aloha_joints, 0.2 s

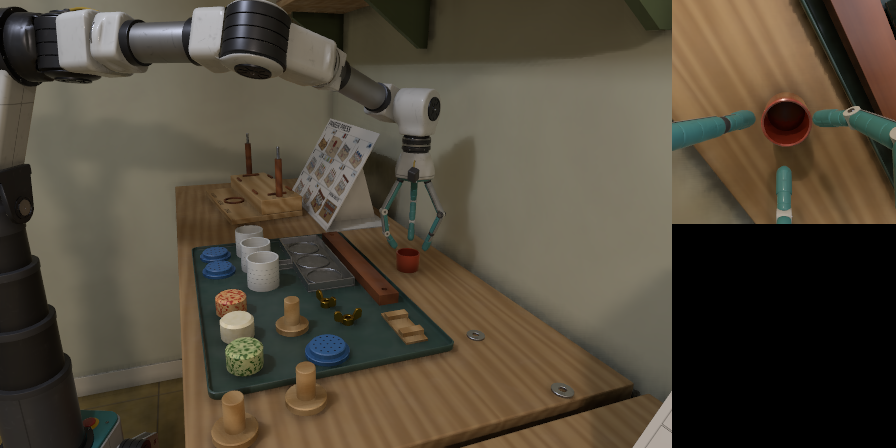R joints 82 113 -103 77 98 -70 -89, 103 -862 64, 0 0 -100, 64 77 0, 62, tips 0 -37 199, 32 19 199, -32 19 199. Torso joints 432. Base. Camera -855 -723 426, 95 3 -32, 3 -100 1
[1.427, 1.979, -1.791, 1.343, 1.711, -1.229, -1.546, 0.35, 0.000, -0.037, 0.199, 0.032, 0.019, 0.199, -0.032, 0.019, 0.199, 0.432, 0.000, 0.000, 0.000]

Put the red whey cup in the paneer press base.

[1.427, 1.977, -1.798, 1.343, 1.710, -1.220, -1.544, 0.35, 0.000, -0.037, 0.199, 0.032, 0.019, 0.199, -0.032, 0.019, 0.199, 0.432, 0.000, 0.000, 0.000]
